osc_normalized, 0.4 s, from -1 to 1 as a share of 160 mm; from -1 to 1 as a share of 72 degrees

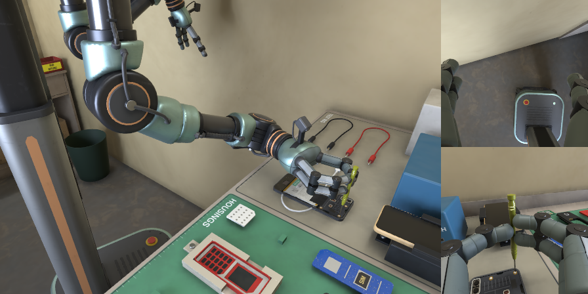R 333 -518 83, 7 -100 -2, -100 -7 2, 0, tips 0 -10 130, 12 6 131, -12 7 131. L 440 242 161, 37 0 -93, 0 -100 0, 126, tips 0 75 145, 12 -74 147, -12 -74 147. Base. Camera -73 -733 398, 47 72 -51, 84 -54 0

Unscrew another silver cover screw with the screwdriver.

[0.002, 0.001, -0.026, 0.000, 0.000, 0.000, 1.00, 0.000, 0.000, 0.000, 0.000, 0.000, 0.000, 0.000, 0.000, 0.000, 0.000, 0.000, 0.000, 0.000, 0.000, 0.000, -1.00, 0.000, 0.000, 0.000, 0.000, 0.000, 0.000, 0.000, 0.000, 0.000, 0.000, 0.000, 0.000]
